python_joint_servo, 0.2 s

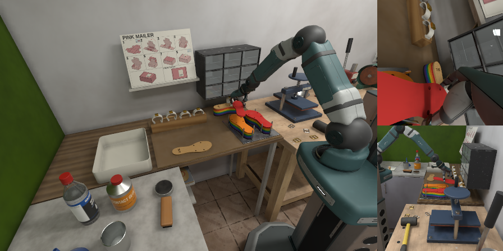R joints 70 36 100 0 -36, 271 -600 1038, -27 -30 -91, 74 -67 0, 55, tips 14 0 125, 15 93 126, 6 45 63. Torso joints 731. Base. Camera 545 482 1581, 5 -84 -54, -100 -2 -6
arm.servo_j([1.224, 0.631, 1.750, 0.006, -0.635])
arm.gripper.move(0.055)
arm.move_thumb(0.014, 0.000, 0.125)
arm.move_index(0.015, 0.093, 0.126)
arm.move_middle(0.006, 0.045, 0.063)
torso.move(0.731)
base.move(0.000, 0.000, 0.000)

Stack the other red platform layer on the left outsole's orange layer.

arm.servo_j([1.224, 0.629, 1.753, 0.006, -0.633])
arm.gripper.move(0.040)
arm.move_thumb(0.015, 0.008, 0.126)
arm.move_index(0.016, 0.085, 0.127)
base.move(-0.032, -0.001, 0.058)
